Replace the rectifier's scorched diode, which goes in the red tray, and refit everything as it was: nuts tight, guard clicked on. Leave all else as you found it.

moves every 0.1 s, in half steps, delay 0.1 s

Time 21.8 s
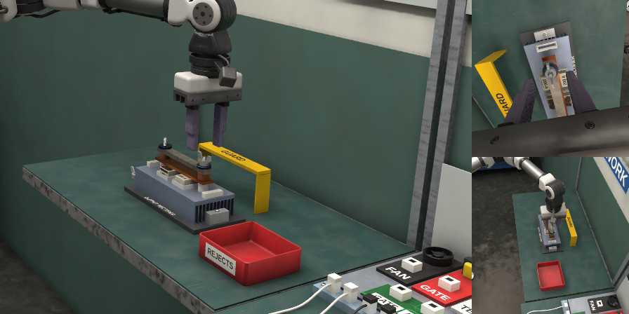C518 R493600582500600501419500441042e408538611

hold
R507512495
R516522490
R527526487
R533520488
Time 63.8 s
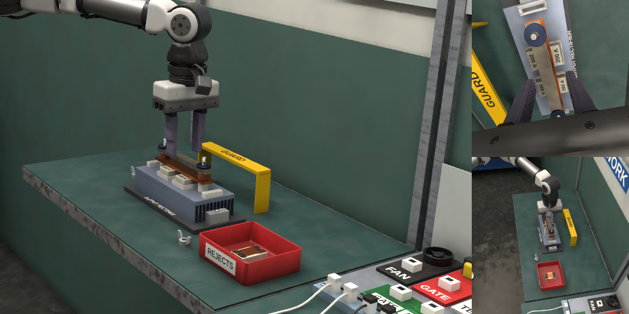C518 R483605593501600500419501442042e396539617

R511504393
R509524383
R510532386
R508550394
R507566409
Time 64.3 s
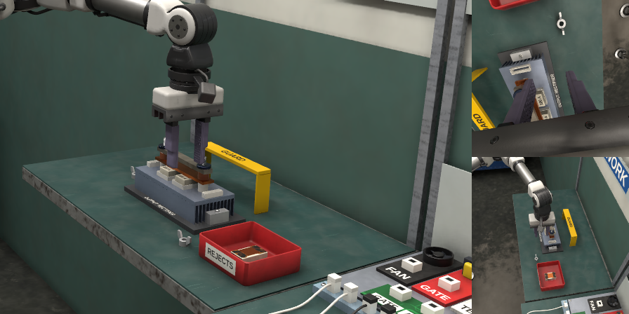C518 R486605566500600500419501442042e408537611

R506580437
R502582465
R500556487
R500522496
hold
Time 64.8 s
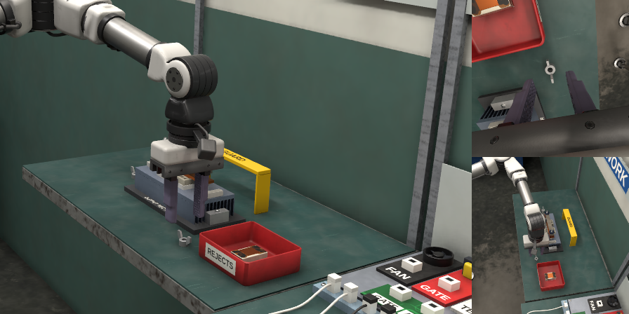C518 R487622552500600500419500442042e418545607

hold
hold
R502526501
R500548500
R500556500
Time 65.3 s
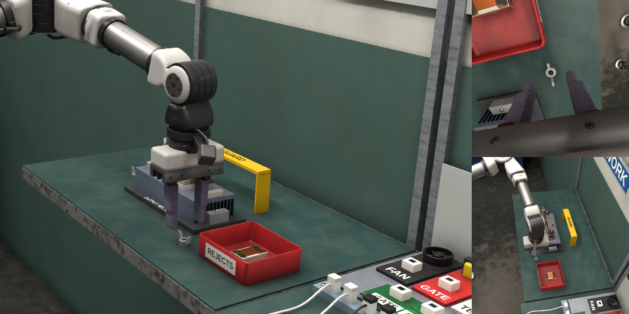C518 R487625552500600500419500442042e418545607

R500540500
R500522500
hold
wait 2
R500500500500502500460
R500500500500502500460
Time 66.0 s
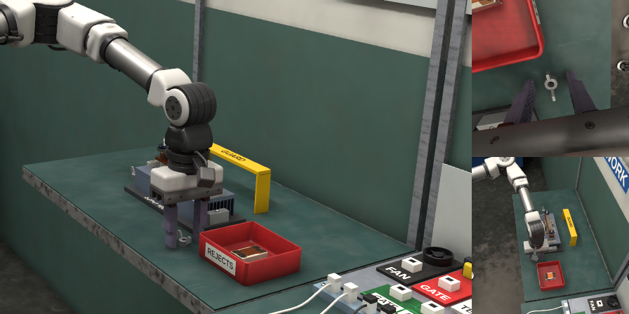C518 R487633552500600500419500442042e419550607

R500500500500500500460
R500500500500500500464
hold
hold
hold
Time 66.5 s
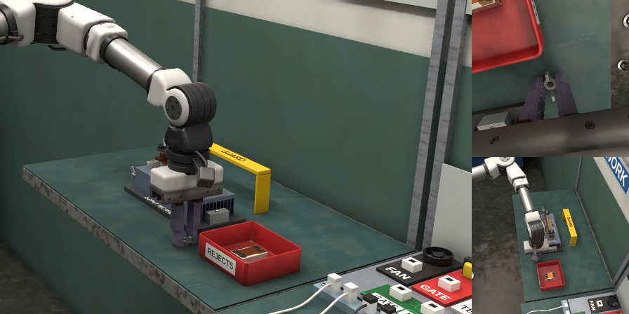C518 R487633552500600500418500442016e419550607

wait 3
R501468503
R502434510
R505410525
R508408540
R512410556
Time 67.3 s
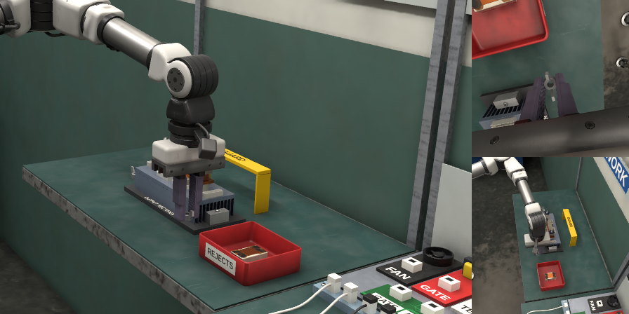C518 R488620555501600500418501442016e417545607

R513412561
R513414566
R513418566
R512424567
R512436567
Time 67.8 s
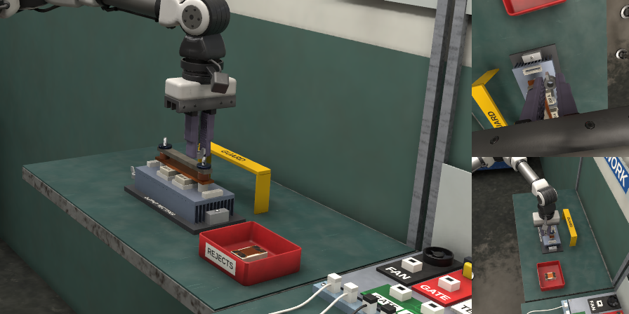C518 R491598571500600500418500442016e409535609

R511472557
R509512543
R507552526
R502566513
R501550503
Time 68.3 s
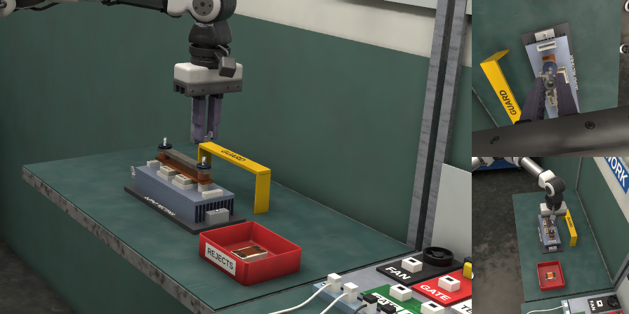C518 R493598582500600500418500442016e407535611

R499522502
R500502500
hold
hold
R500502500
R500504500
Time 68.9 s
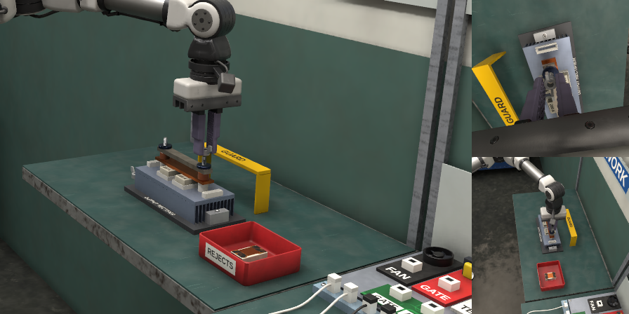C518 R493602582500600500418500442016e407538612

R500510500
R500512500
R500516500
R500520500
hold
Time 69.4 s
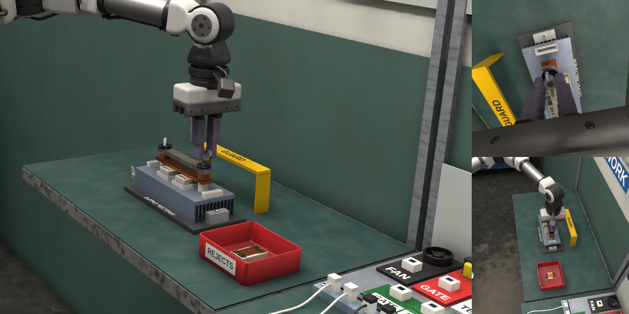C518 R493605582500600500418500442016e408539612

R502504501
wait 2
R500502500501500498526
R502500501
hold
R502500501500500500500
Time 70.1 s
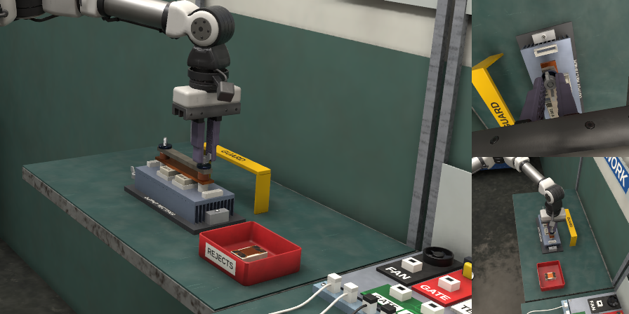C518 R493606582500600500418500442016e408540612

hold
hold
hold
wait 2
R500492504500498500500
R499484511
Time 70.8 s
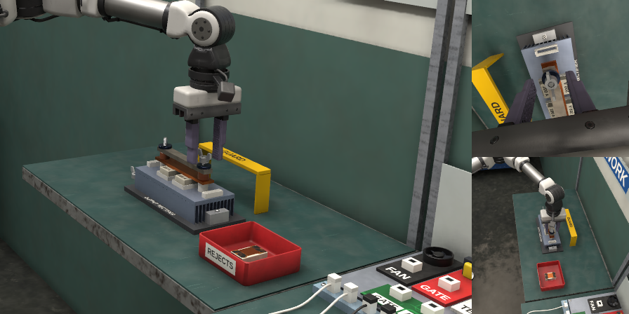C518 R493606582500600500418500442042e408540612

R500484518
R503492524
R510498532
R517500536
R527500526
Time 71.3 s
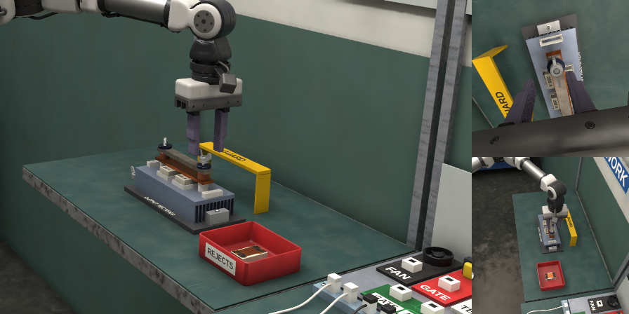C518 R494603587500600500419500442042e407539612

R539500511
R543500486
R536502465
R518500453
R497500453
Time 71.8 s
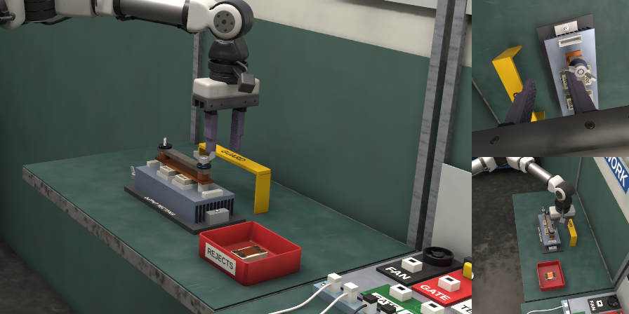C518 R501603588500600500419500442042e414541609

R475500471
R461500489
R458500512
R462500534
R481502549
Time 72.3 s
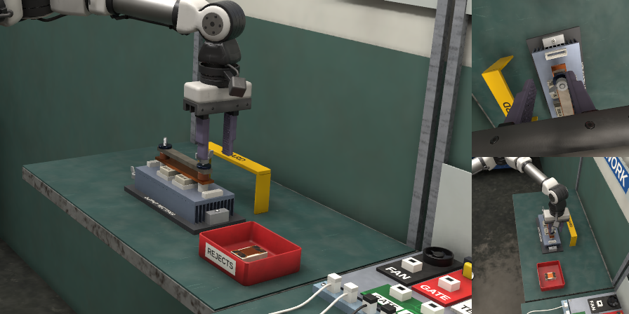C518 R497604582501600500419501442042e410539610

R503502547
R525502529
R539500511
R543500486
R538500466
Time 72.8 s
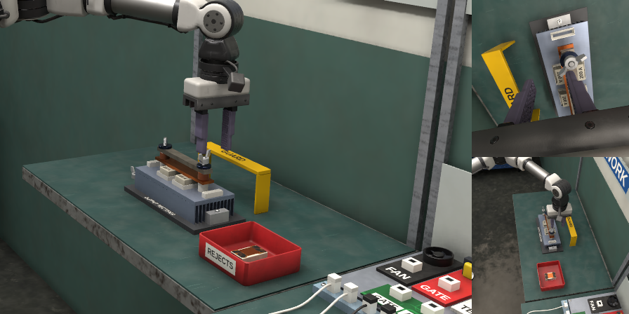C518 R498604591500600500419500442042e410541611

R518500453
R497500453
R475500471
R461500489
R457500514
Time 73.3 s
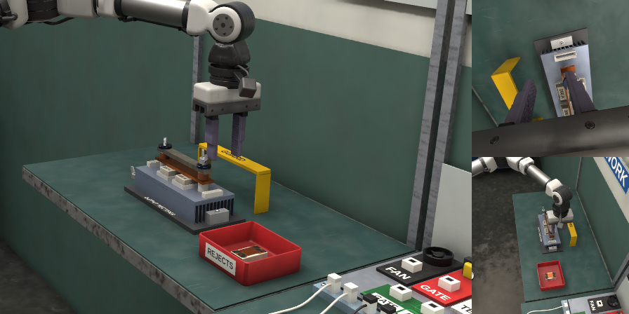C518 R501604582501600501419501442041e414540608

R462500534
R481502549
R503502547
R525502529
R539500511
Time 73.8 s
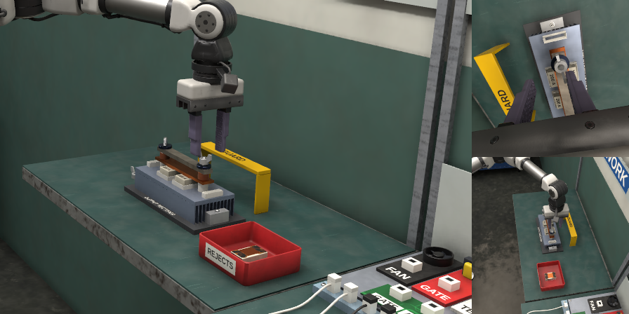C518 R494604589500600500419500442042e407540612

R543500486
R539500464
R518500453
R497500453
R475500471
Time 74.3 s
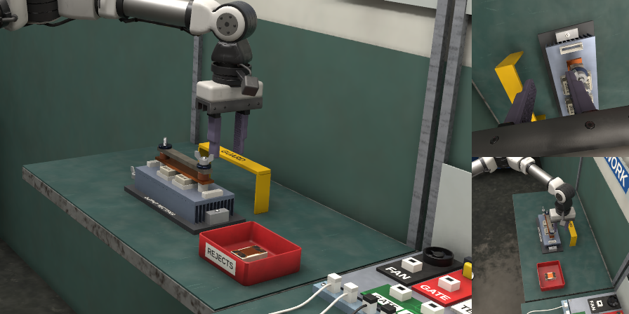C518 R502604585500600500419500442041e415541608

R461500489
R457500514
R462502534
R481502549
R503502547
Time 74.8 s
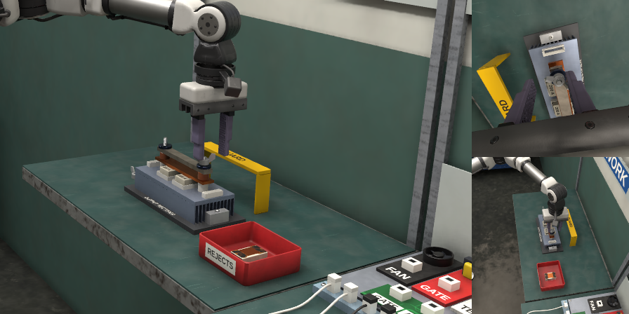C518 R495604584501600500419501442042e408540611

R525500529
R539500511
R545500487
R538500466
R518500453
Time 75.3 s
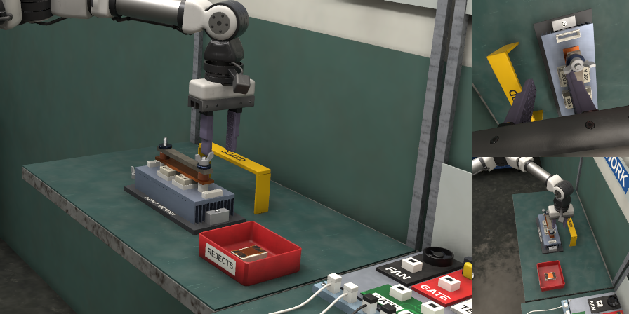C518 R500604590500600500419500442042e412541610

R497500453
R476500469
R461500489
R454500514
R456500536
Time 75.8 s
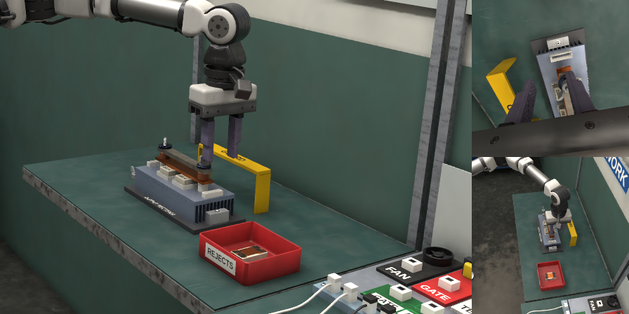C518 R499604582501600501419501442041e412540609

R471500546
R489502537
R508502524
R515500519
R513500514
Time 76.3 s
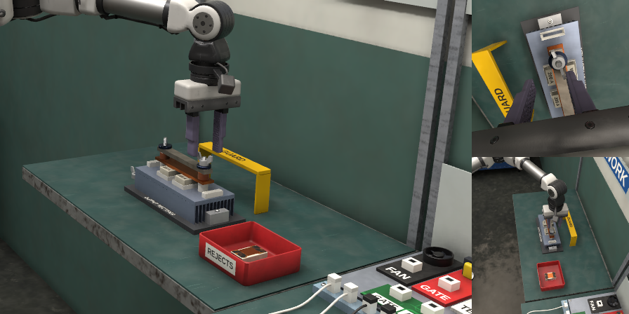C518 R493605589500600500419500442042e406540613

hold
hold
R501494503
R496490500
R486484509
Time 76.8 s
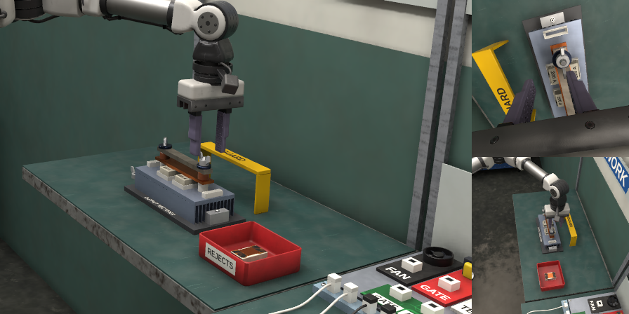C518 R494605590499600499418499442042e407541613

R476482524
R459490548
R441498569
R430504583
R426504585
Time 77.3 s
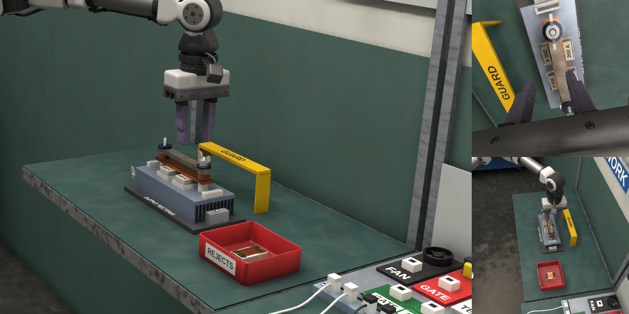C518 R486602599500600500419501442042e397539617

R426506585
R429506585
R429512585499500502500
R431522581
R439546570
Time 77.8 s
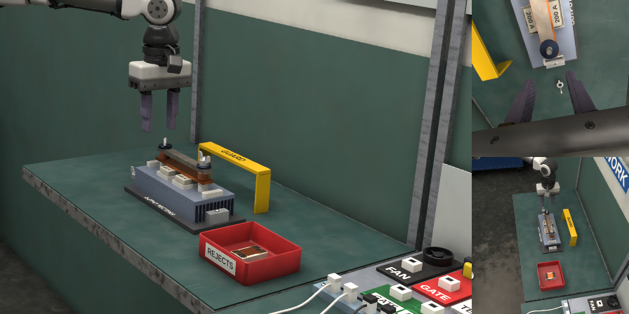C518 R468603620500600500419501442042e377540622

R452570556
R471584534
R486582518500500500500
R495554504
hold
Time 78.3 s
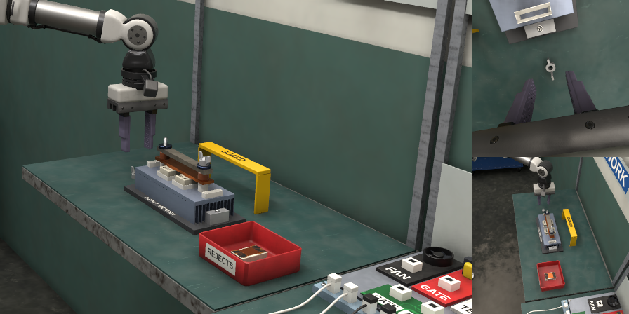C518 R457620632500600500419500442042e368548625

hold
hold
hold
R500526500
R500548500
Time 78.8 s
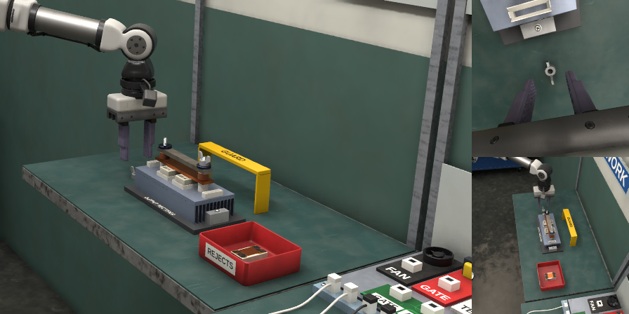C518 R457623633500600500419500442042e368549625

R501556498
R501540498
R500522500
hold
hold
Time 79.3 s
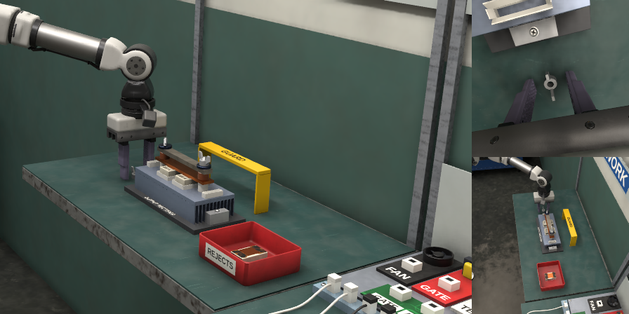C518 R457633633500600500419500442042e369554625

hold
R501500498500502500460
R501500498500502500460
R500500500500500500460
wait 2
R500500500500500500471
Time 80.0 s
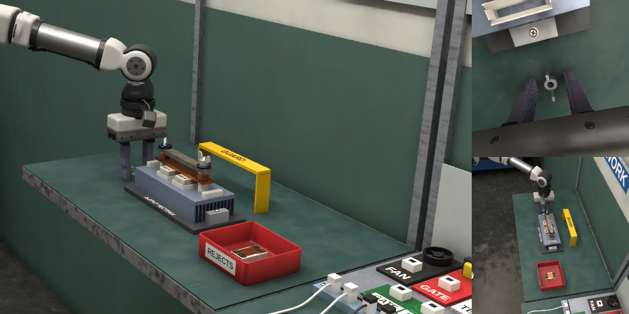C518 R457633633500600500418500442029e369555625

hold
hold
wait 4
R501468498
R502434496
R507406490
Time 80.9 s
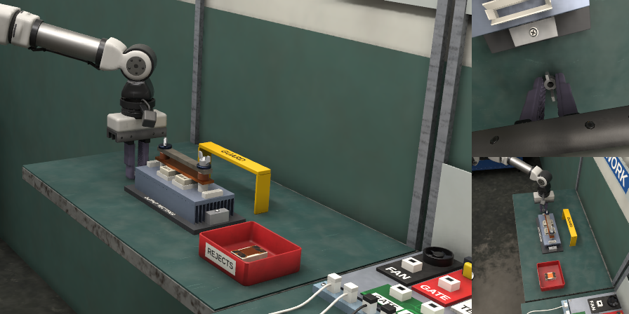C518 R457631632500600500418500442016e369554625

R514400482
R522400471
R529406461
R535412451
R539418446
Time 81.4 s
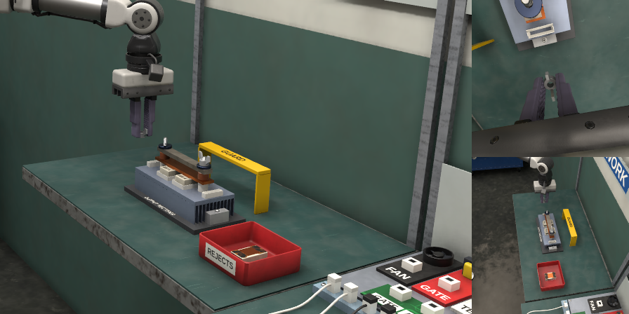C518 R461607627500600500418500442016e371541623

R542428441
R542444441
R537480447
R528518460500498500500
R517554477
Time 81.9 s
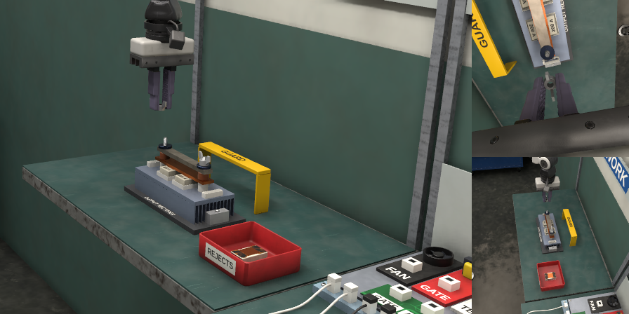C518 R471591613500600500418500442016e381533620

R508568489
R503550495
hold
hold
hold
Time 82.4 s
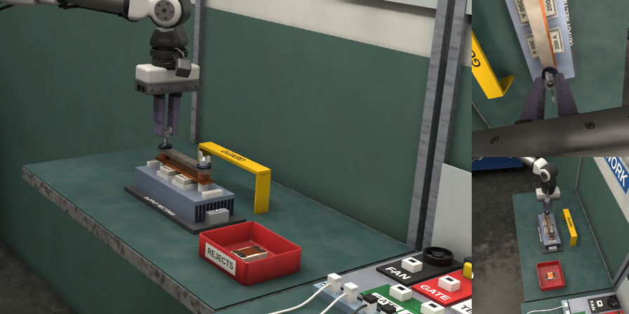C518 R473603609500600500419500441016e384538620

hold
R502502501
R502504501
R500510500
R500512500
R500516500
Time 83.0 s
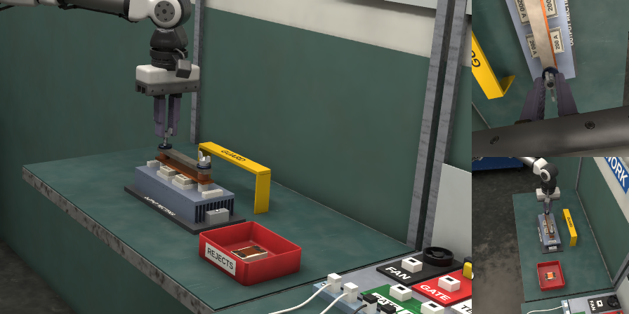C518 R474603609500600500419500441016e384539621

R500516500
R500512500
R500504500501502498500
hold
hold
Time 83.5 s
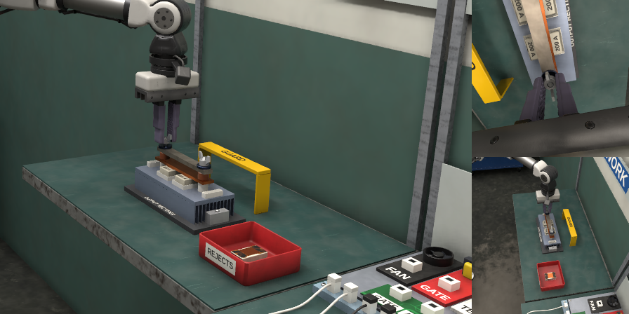C518 R473606609500600500419500442016e384540621

R500502500500500500526
R500500500
hold
hold
hold
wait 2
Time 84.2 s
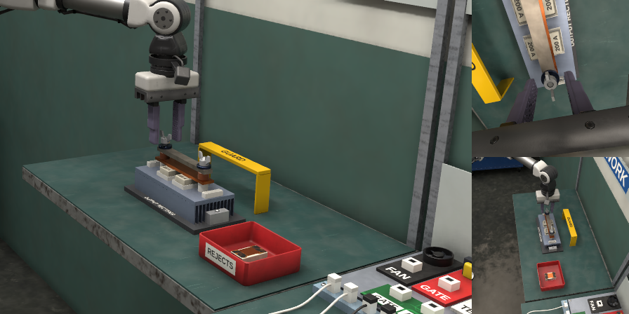C518 R473606609500600500419500442042e384540621

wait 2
R502492505
R502484510
R501484519
R503490524
R509496534
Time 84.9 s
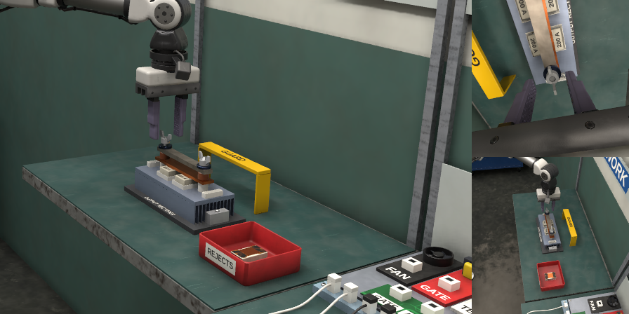C518 R474604611500600500419501442042e384539621

R515500535
R526502527
R539502511
R546500486
R539500464
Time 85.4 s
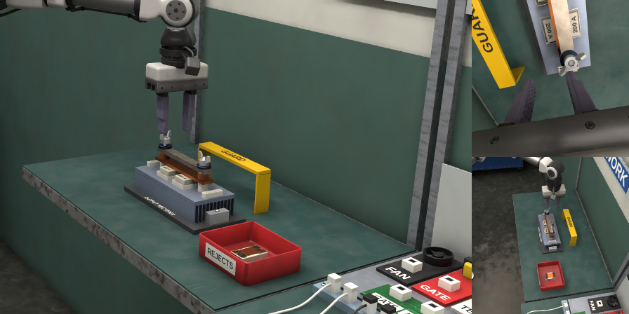C518 R478603618500600500419500442042e388540620

R518500453
R496500455
R474500473
R461500489
R456500511
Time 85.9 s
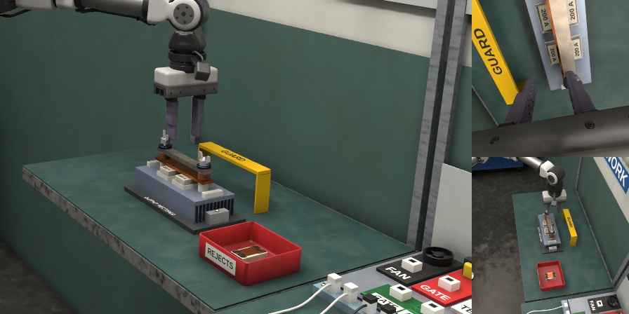C518 R481604609501600501418501442041e391540619

R462500534
R481500549
R503502547
R524502531
R539502511
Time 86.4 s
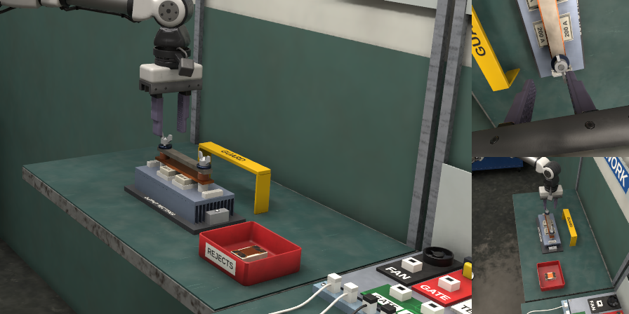C518 R475604616500600500419500442042e385540621

R546500486
R539500464
R520500454
R497500453
R475500471
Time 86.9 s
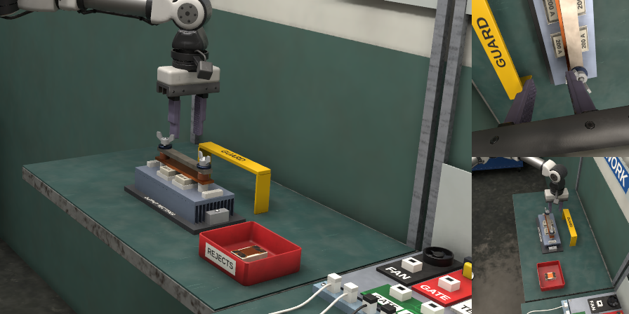C518 R483604612500600500418500442042e393541619

R461498489
R458500512
R462500534
R481502549
R502502548
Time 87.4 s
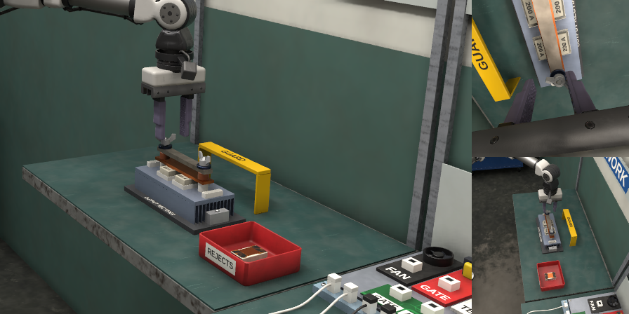C518 R476604611501600500418501442042e385539620

R524502531
R539500511
R546500486
R539500464
R518500453
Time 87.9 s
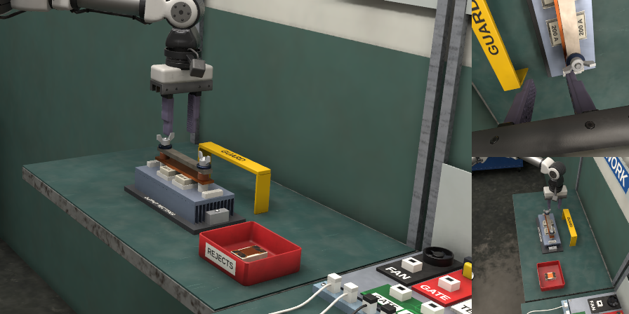C518 R480604617500600500419500442042e390541620

R497500453
R475500471
R461500489
R458500512
R462500534
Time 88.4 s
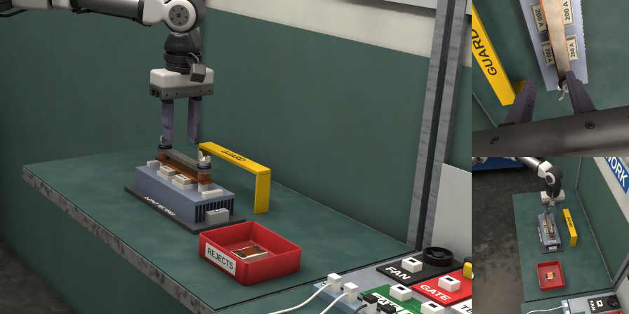C518 R479604609501600501418501442041e389540620

R479500548
R502502548
R526502532
R539502511
R544500485
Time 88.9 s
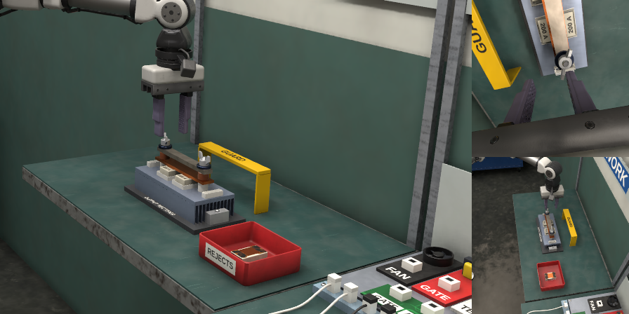C518 R476604617500600500419500442042e386541621

R538500466
R520500454
R497500453
R473500470
R461498489
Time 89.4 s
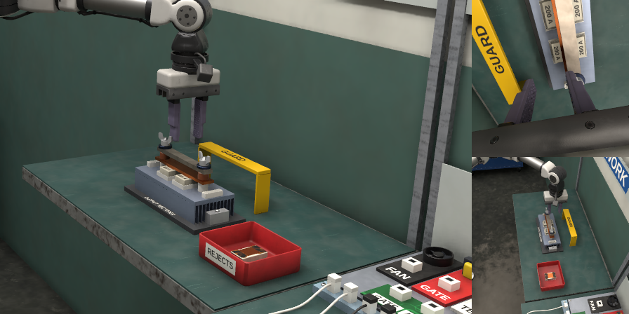C518 R483605610500600501418500442041e393541619

R454500514
R456500536
R471502546499498502500
R491500538
R509500525
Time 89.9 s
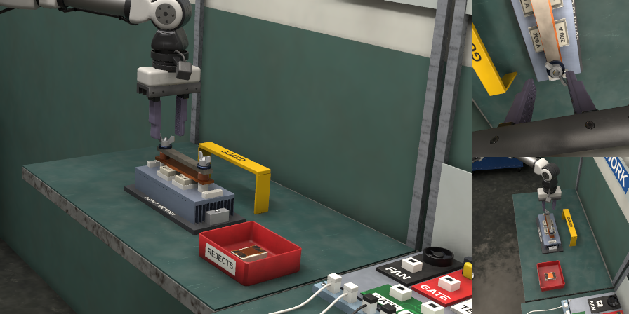C518 R473604614501600500419501442042e383540621

R516500517
R513500514
hold
hold
hold
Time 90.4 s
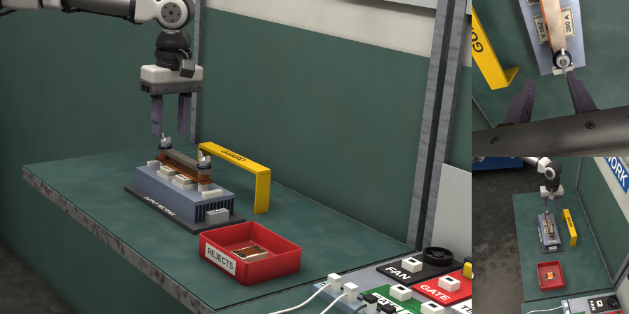C518 R475605617499600499419499442043e385541621

R501496503
R499488497
R509474496
R528464494
R559468490
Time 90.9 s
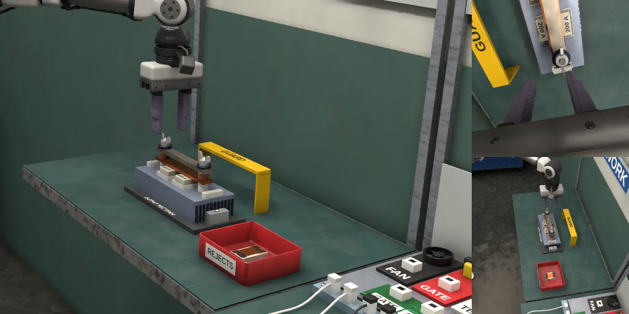C518 R475602616500600500419500442042e385540621

R583482487
R600490485
R603492484
R596492485
R582494486
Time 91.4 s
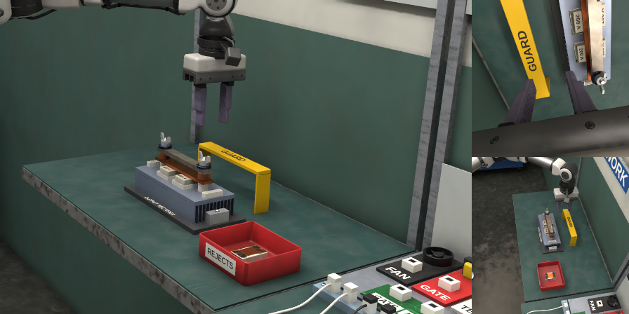C518 R497597613500600500419500442042e404540614

R549496492
R520498497
hold
hold
hold
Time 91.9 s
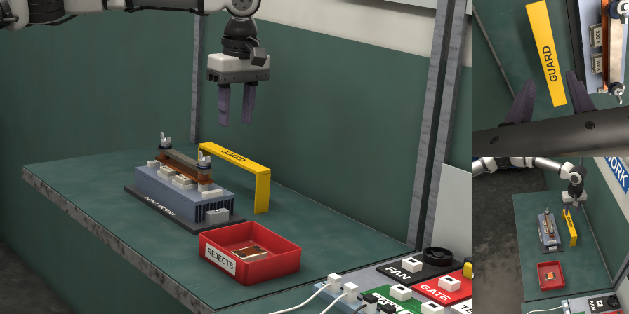C518 R506596612500600500419500442042e415541607

R500526500
R499554502
R499580502
R499582502
R497566501
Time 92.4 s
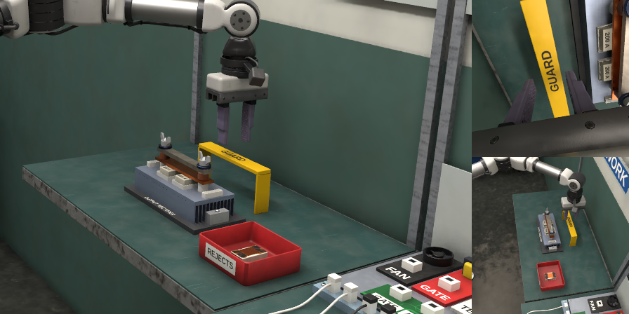C518 R506608612500600500419500442042e415546609

R499544502500500500500
R500522500
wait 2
R500500500
hold
R500500500500500500460
R500500500500500500460
R500500500500500500460
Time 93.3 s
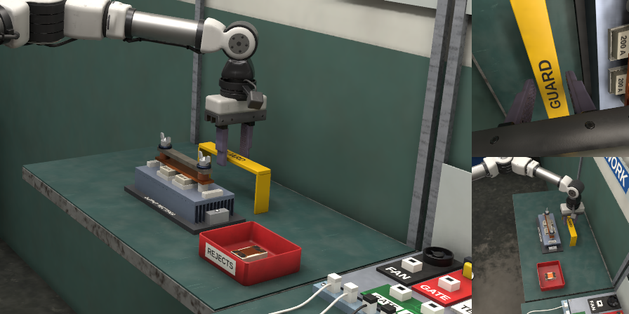C518 R506616612500600500419500442042e415551609

hold
R500500500500500500466
hold
hold
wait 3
R500464500
